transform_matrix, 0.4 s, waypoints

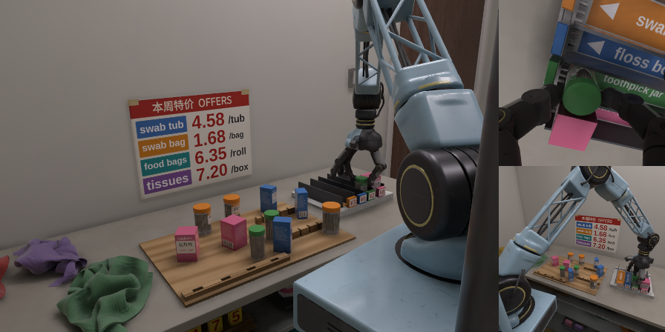R 565 -485 95, 2 0 -100, 98 19 2, 42, tips 0 -34 176, 30 95 176, 0 32 178, -30 95 176. Camera -156 552 499, 76 -58 -28, -61 -79 -4
matrix: -0.194 0.981 0.023 0.565 0.981 0.194 -0.002 -0.485 -0.006 0.023 -1.000 0.095; gripper: 0.042; thumb: 0.000 -0.034 0.176; index: 0.030 0.095 0.176; middle: 0.000 0.032 0.178; ring: -0.030 0.095 0.176

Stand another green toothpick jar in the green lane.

matrix: -0.126 0.992 0.029 0.563 0.992 0.126 -0.008 -0.459 -0.012 0.027 -1.000 0.132; gripper: 0.055; thumb: 0.000 -0.040 0.176; index: 0.030 0.120 0.160; middle: 0.000 0.039 0.178; ring: -0.030 0.122 0.160
